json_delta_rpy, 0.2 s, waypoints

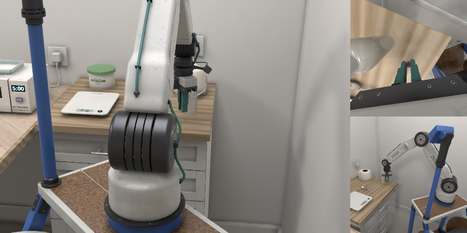R 693 397 51, 0 0 -100, -21 -98 0, 11. Camera -284 -786 665, 57 72 -39, 78 -62 1

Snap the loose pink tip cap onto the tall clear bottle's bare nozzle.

{"arm": {"position": {"x": 0.9, "y": -0.1, "z": 44.9}, "grip": 0.00}}
